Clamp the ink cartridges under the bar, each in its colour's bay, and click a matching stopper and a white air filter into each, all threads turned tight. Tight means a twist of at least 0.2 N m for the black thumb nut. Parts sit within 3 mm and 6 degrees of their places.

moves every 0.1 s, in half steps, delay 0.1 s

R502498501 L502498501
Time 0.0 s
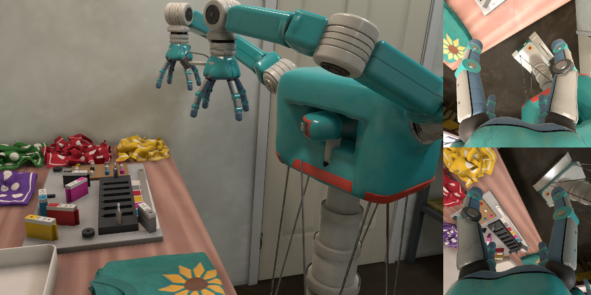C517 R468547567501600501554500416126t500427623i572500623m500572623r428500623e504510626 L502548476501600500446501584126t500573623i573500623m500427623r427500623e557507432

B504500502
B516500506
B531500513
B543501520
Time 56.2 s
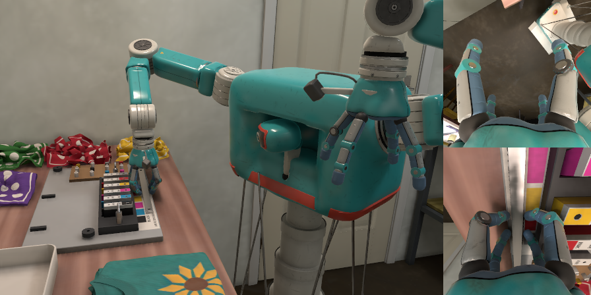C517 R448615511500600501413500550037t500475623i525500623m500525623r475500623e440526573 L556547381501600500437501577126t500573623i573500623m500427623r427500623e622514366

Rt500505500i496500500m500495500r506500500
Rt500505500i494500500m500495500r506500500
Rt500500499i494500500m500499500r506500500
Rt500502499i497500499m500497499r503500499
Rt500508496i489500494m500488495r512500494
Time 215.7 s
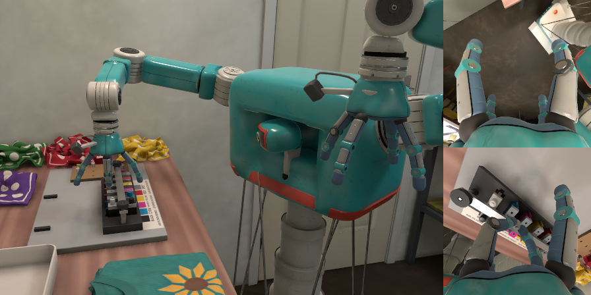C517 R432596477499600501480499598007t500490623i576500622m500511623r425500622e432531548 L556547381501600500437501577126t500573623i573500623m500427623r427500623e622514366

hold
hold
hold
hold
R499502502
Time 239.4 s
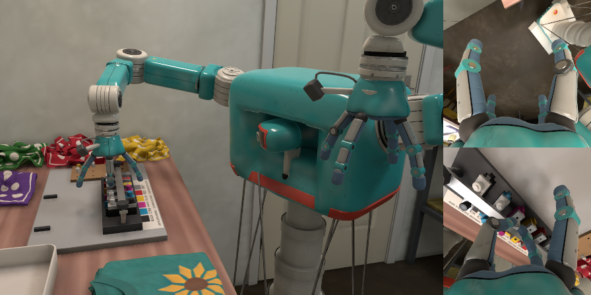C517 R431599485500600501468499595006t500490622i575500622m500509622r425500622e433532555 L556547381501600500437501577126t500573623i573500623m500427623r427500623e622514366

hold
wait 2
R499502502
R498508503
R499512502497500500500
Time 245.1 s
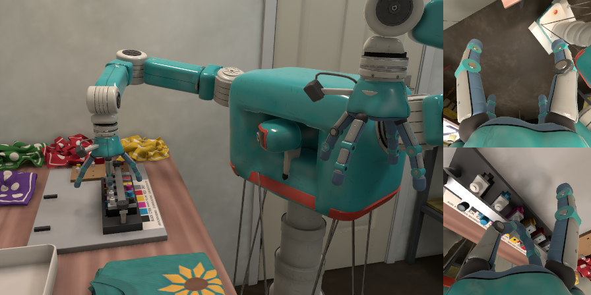C517 R430599485501600502468499595000t500498622i578500621m500504622r425500622e433533555 L555547381501600500437501577126t500573623i573500623m500427623r427500623e622514366

Ri499500501
hold
Ri499500500
R500498500
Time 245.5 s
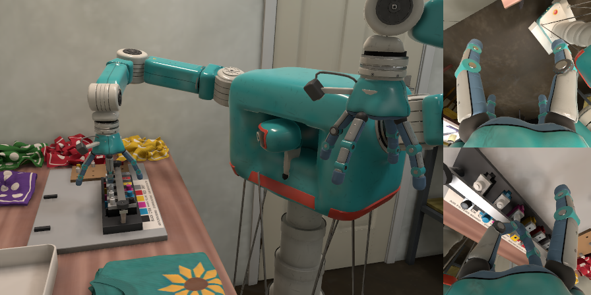C517 R430598485500600501468499595000t500498622i576500622m500504622r425500622e433532556 L556547381501600500437501577126t500573623i573500623m500427623r427500623e622514366

R499490502t500524479i502500499m500465465r498500499
R498474506t500510490i510500495m500480483r490500495
R484468526t500491500i515500491m500504498r483500490
R464476558500504500500t500484501i516500489m500514501e516482553
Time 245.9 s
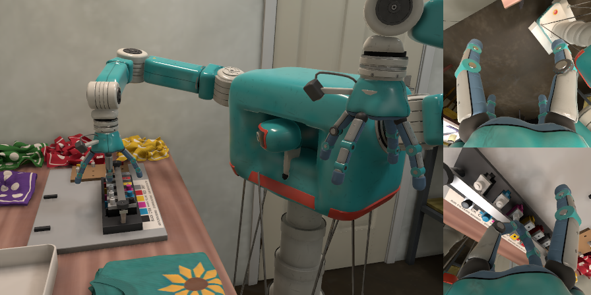C517 R430595486500600501468499595000t500497622i578500621m500504622r422500620e433531556 L556547381501600500437501577126t500573623i573500623m500427623r427500623e622514366

R445488584500508500500i511500492r490500493e525480572
R436494597500510500500i508500494r494500495
R435498599500510500500t500498501r495500497
R435498599499510502500
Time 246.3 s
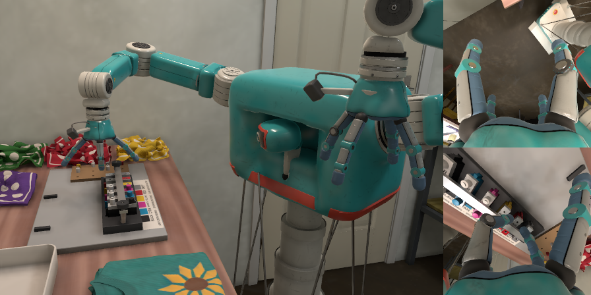C517 R420592502500600501473499596021t500482622i594500610m500516623r407500611e438527570 L556547381501600500437501577126t500573623i573500623m500427623r427500623e622514366

R434498600500512500500m500500501
R434498600500512500500m500499500
R435498599502512501500t500501500
R434498600502512501500
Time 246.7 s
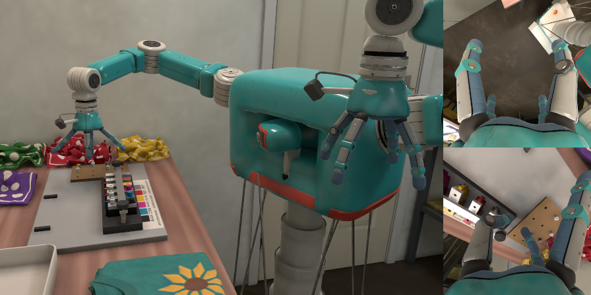C517 R406592523500600501481500598022t500482623i596500608m500518624r404500609e444526582 L556547381501600500437501577126t500573623i573500623m500427623r427500623e622514366

R435504599500512500500
R437514595500510500500
R449532579500510500500
R465552553500508503500
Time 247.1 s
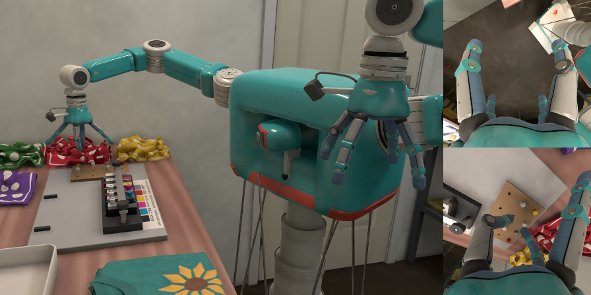C517 R392594544501600501489499599021t500483623i596500608m500517623r404500609e448527587 L556547381501600500437501577126t500573623i573500623m500427623r427500623e622514366

R482556529
R494548513500502500500e490510490
R498532503
R500512500
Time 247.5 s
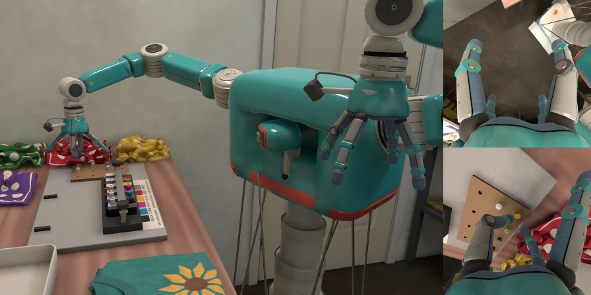C517 R387605552501600501493499600021t500483623i596500609m500517623r404500609e446530586 L556547381501600500437501577126t500573623i573500623m500427623r427500623e622514366

hold
hold
hold
R500506500
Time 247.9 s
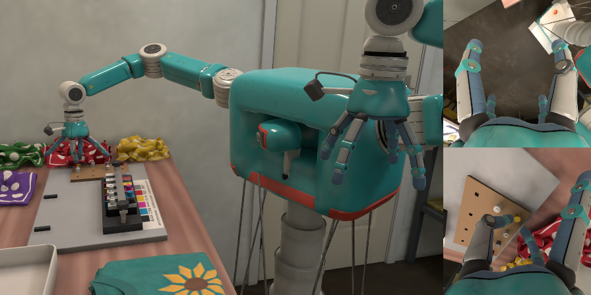C517 R387607552501600501493499600021t500483623i596500609m500517623r404500609e446530586 L556547381501600500437501577126t500573623i573500623m500427623r427500623e622514366

R502516501
R502522501
R502518501
R502510501
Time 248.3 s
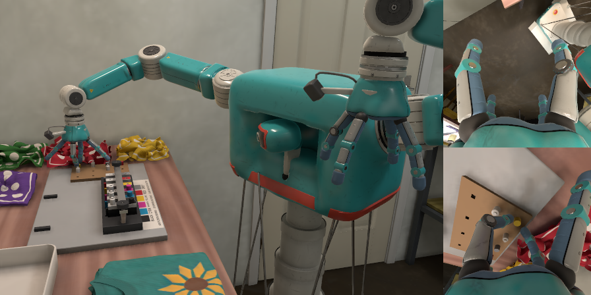C517 R387611552501600501493499600021t500483623i596500609m500517623r404500609e445531585 L556547381501600500437501577126t500573623i573500623m500427623r427500623e622514366

hold
R500498500
hold
Rt500504500m500496500
R502498501500496500500t500505500m500495500
R502498501500494500500t500505500m500495500
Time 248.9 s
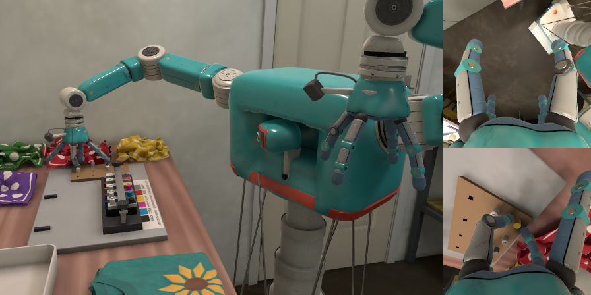C517 R387612552501600501493499600019t500484623i596500609m500517623r404500609e445532585 L556547381501600500437501577126t500573623i573500623m500427623r427500623e622514366

Rt500505500m500494500
R499496502500498500500t500505500m500494500
Rt500504498m500494497
R500498500t500512492i498500502m500482488r503500503
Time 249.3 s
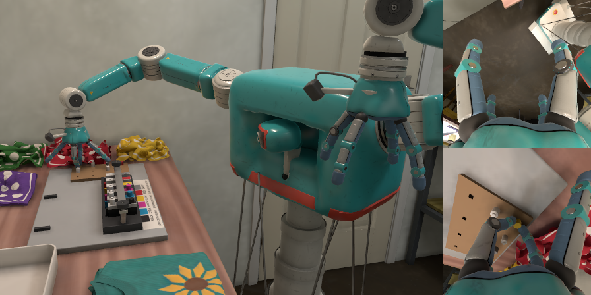C517 R387612552501600501490499600010t500489624i596500609m500512624r404500609e445532585 L556547381501600500437501577126t500573623i573500623m500427623r427500623e622514366

Rt500519486i495500504m500472478r505500504
Rt500521485i493500505m500471477r505500504
R502494501i495500504m500471478r505500504
R502482501i495500504r505500504
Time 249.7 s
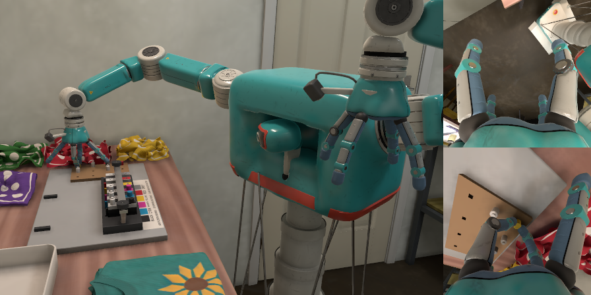C517 R387612552501600501490499600006t500490622i591500612m500510623r408500612e445532585 L556547381501600500437501577126t500573623i573500623m500427623r427500623e622514366

R503464500i494500504r506500504
R505440496r506500504
R513426489i494500504r505500503
R534434465i494500503r505500503
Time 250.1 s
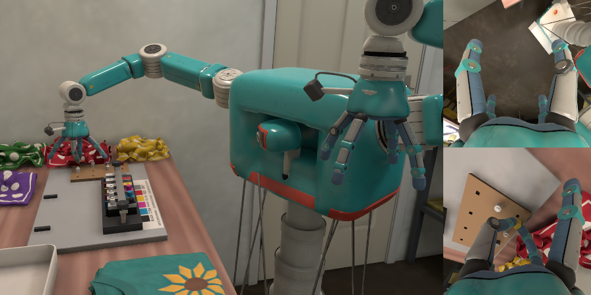C517 R387605552501600501490499600006t500491622i585500617m500510623r415500617e446530586 L556547381501600500437501577126t500573623i573500623m500427623r427500623e622514366

R558456443
R574476427r504500502
R580490422i496500502
R582498419
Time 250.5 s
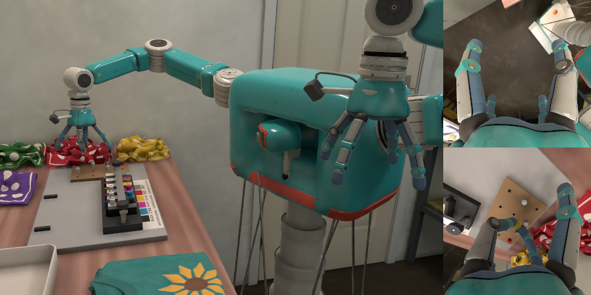C517 R398595541500600501490499600006t500491622i579500620m500510623r419500620e449526588 L556547381501600500437501577126t500573623i573500623m500427623r427500623e622514366

R579500419r503500501
R581498417
R579498419e477496467
R580498422i499500500r502500501e473500459
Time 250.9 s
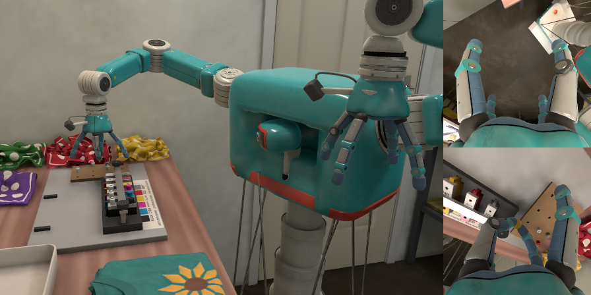C517 R415595523500600501490499600006t500491622i576500622m500510623r423500621e447526585 L556547381501600500437501577126t500573623i573500623m500427623r427500623e622514366

R580496422e470504452
R579502423
R570504429
R548514453
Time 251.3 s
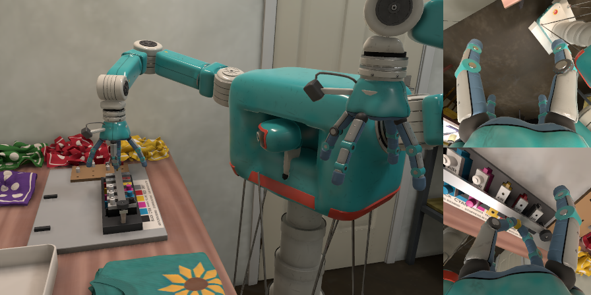C517 R431595505500600501490499600006t500491622i575500622m500510623r425500622e440527575 L556547381501600500437501577126t500573623i573500623m500427623r427500623e622514366

R526522477
R509516494
hold
hold
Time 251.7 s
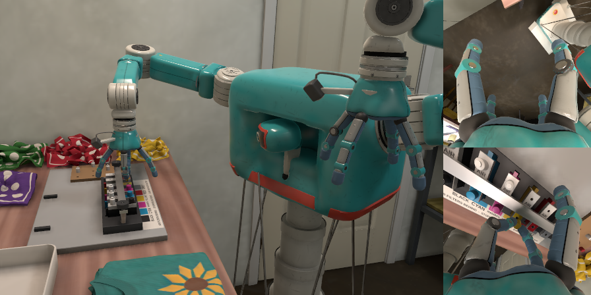C517 R438599498500600501490499600006t500491622i575500622m500510623r425500622e437529568 L556547381501600500437501577126t500573623i573500623m500427623r427500623e622514366

hold
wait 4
R502504501
R502510501
R503512500
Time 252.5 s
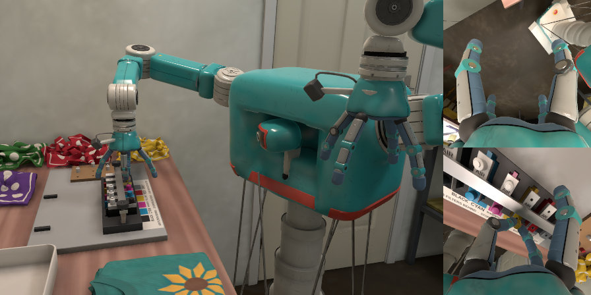C517 R438600499500600501490499600006t500491622i575500622m500510623r425500622e437530568 L556547381501600500437501577126t500573623i573500623m500427623r427500623e622514366

R502510501
R502506501
hold
hold
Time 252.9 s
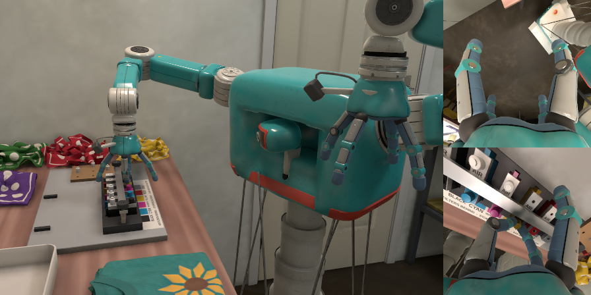C517 R438602498500600501490499600006t500491622i575500622m500510623r425500622e436531568 L556547381501600500437501577126t500573623i573500623m500427623r427500623e622514366

hold
Rt500511494m500484491
Rt500499500m500499500
Rt500498500m500501500
Rt500498500m500502500
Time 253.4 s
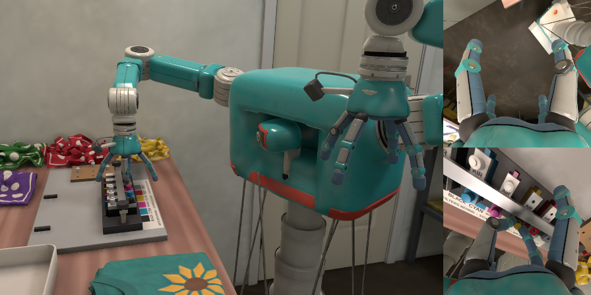C517 R438602498500600501490499600009t500489623i575500622m500511623r425500622e436531568 L556547381501600500437501577126t500573623i573500623m500427623r427500623e622514366

Rt500497499m500503499
Rt500496500i506500497m500505500r494500497
Rt500496500i511500494r487500493
Ri515500491r486500492
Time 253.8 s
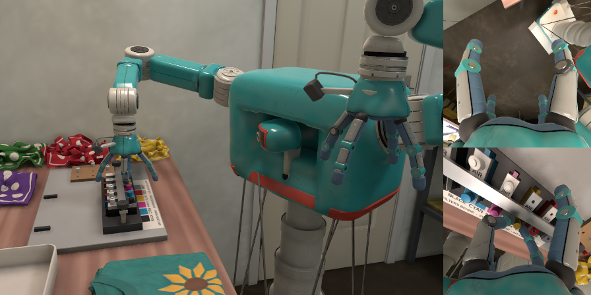C517 R438602498500600501490499600017t500485623i578500621m500515623r422500621e436531568 L556547381501600500437501577126t500573623i573500623m500427623r427500623e622514366

Ri513500492r488500492
Ri510500493r490500493
R502492501i506500495
R502480501i504500497r495500496
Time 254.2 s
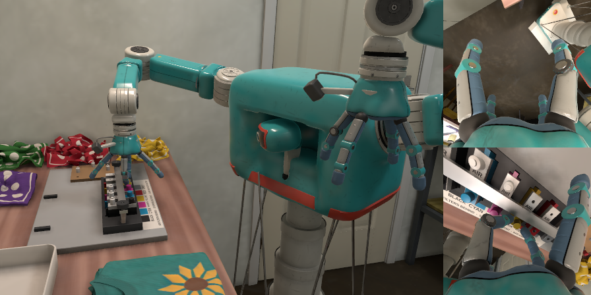C517 R438602498500600501490499600021t500483623i593500611m500517623r407500611e436531568 L556547381501600500437501577126t500573623i573500623m500427623r427500623e622514366

R499476502i503500498
hold
hold
R502498501
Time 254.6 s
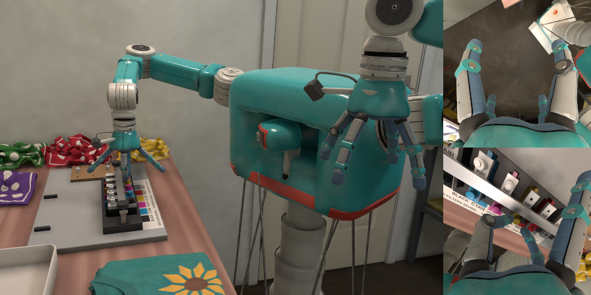C517 R438599499500600501490499600021t500483623i596500609m500517623r404500608e437529569 L556547381501600500437501577126t500573623i573500623m500427623r427500623e622514366

hold
Rt500504501m500495500
hold
R500498500t500505500m500494500
Rt500506500m500494500
Rt500506500m500494500
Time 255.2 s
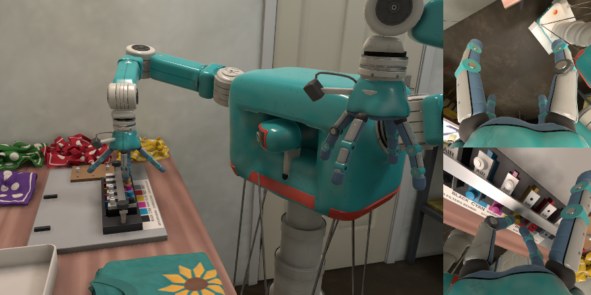C517 R438599499500600501490499600012t500487623i596500609m500513624r404500608e437529569 L556547381501600500437501577126t500573623i573500623m500427623r427500623e622514366

Rt500505500m500494500
R502500501t500506499m500494499
Rt500504498m500493497
R502500501t500514491i498500502m500480486r502500502
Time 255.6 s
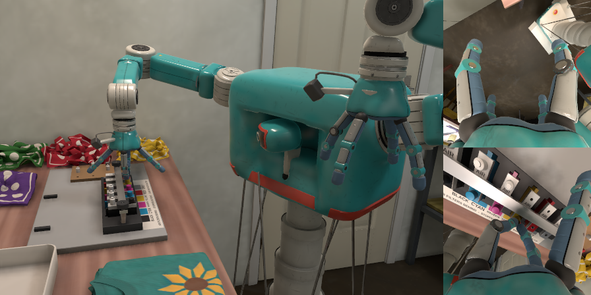C517 R438599499500600501490499600000t500494623i596500609m500507624r404500608e437530568 L556547381501600500437501577126t500573623i573500623m500427623r427500623e622514366

R500500500t500517488i494500505m500475481r506500505
R502502501t500510495i493500505m500485491r507500505
R502504501t500501499i494500505m500496498r506500505
R502508501i495500504m500497498r505500504
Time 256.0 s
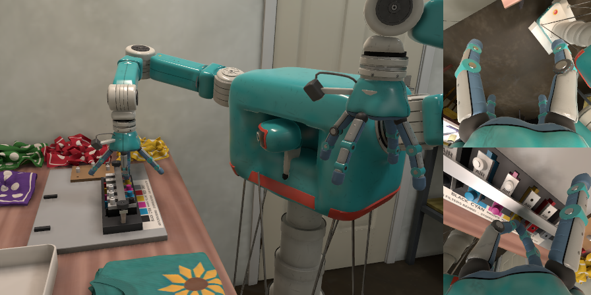C517 R438600499500600501490499600000t500496622i591500613m500504622r409500613e437530568 L556547381501600500437501577126t500573623i573500623m500427623r427500623e622514366

R500512503t500512491i495500503m500481486r505500504
R499518504501500498500t500523482i499500501m500469471r501500501
R501524506t500528475i499500501m500463460r501500500
R500526507t500527477i497500502m500464462r501500500
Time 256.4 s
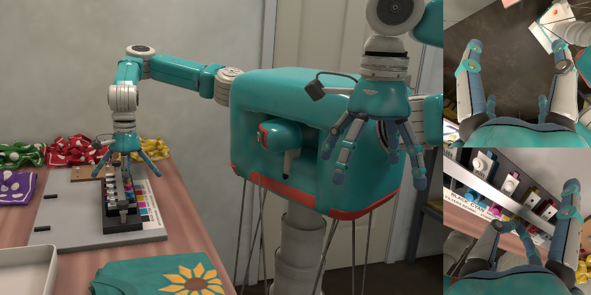C517 R438600498499600500490500600000t500497621i586500617m500503621r413500616e437530568 L556547381501600500437501577126t500573623i573500623m500427623r427500623e622514366

R500530510504500498500i498500501r502500501
R500532507r506500503
Rt500498503i512500491m500501503r489500492
Rt500499503m500499503
